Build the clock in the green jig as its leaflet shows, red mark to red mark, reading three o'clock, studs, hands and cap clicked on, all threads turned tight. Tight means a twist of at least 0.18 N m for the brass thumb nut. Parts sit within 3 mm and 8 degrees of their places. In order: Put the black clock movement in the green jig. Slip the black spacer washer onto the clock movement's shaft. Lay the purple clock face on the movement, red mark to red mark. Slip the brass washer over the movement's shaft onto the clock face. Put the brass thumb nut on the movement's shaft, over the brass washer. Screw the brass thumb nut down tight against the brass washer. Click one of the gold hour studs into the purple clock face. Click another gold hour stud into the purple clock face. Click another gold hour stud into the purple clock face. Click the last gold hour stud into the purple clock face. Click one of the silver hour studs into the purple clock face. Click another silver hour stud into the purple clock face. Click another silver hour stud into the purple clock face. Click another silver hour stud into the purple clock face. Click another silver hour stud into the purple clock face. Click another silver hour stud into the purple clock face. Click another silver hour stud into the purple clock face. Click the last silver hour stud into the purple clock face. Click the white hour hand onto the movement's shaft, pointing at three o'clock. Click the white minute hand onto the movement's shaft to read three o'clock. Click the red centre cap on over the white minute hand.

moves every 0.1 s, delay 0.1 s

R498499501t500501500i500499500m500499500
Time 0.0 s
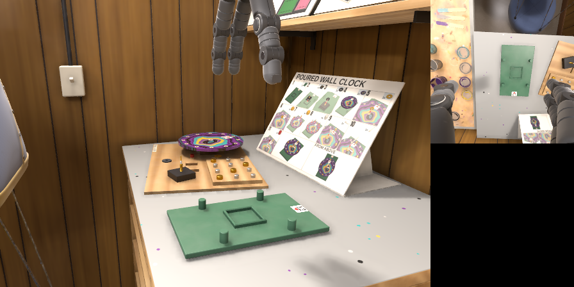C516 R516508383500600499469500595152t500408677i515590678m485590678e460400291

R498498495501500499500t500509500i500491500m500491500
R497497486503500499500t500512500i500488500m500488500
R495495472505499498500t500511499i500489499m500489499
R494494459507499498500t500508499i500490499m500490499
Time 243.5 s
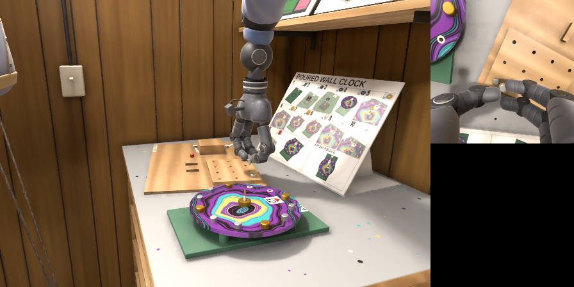C516 R527570458499600503450497587002t500486659i515514661m485508659e528443355

R494493449e492496450
R494498458e492500459
R496500470e494501470
R497502481e496502481
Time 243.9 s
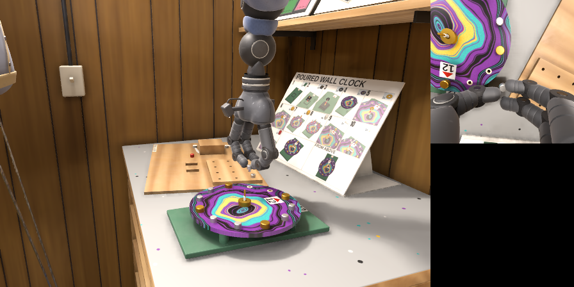C516 R525567435499600503450497587002t500486659i515514661m485508659e524440333

R498504490e498502490
R498505496
R499502499
hold
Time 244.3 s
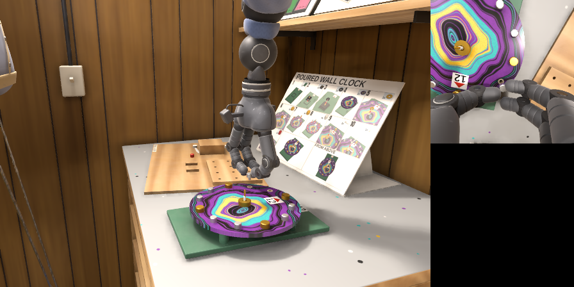C516 R524569429499600503450497587002t500486659i515514661m485508659e523441328

hold
hold
R499504500
R500508499
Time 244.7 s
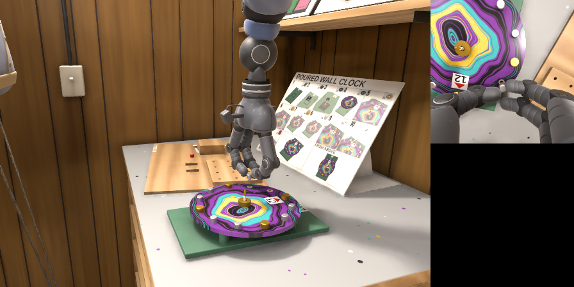C516 R524569429499600503450497587002t500486659i515514661m485508659e523441328

R500507500t500503498i500494496
R499504500
R498503501
R498501501
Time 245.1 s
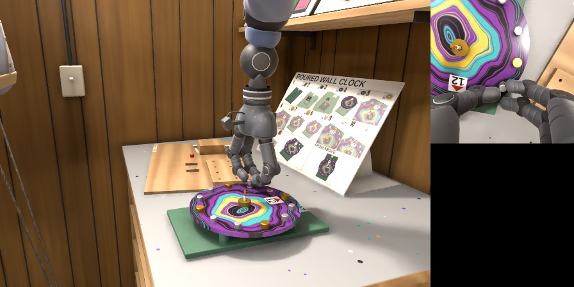C516 R525573429499600503450497587002t500486659i515513661m485508659e523443328

hold
R499499500
hold
hold
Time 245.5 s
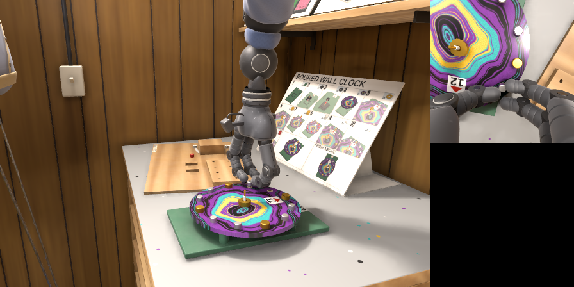C516 R525573429499600503450497587002t500486659i515513660m485508659e523444328

R499500501t500504498i500493497
R499502501t500507496i500491495m500497498
R499503501t500509494i500490494m500495497
R499502500
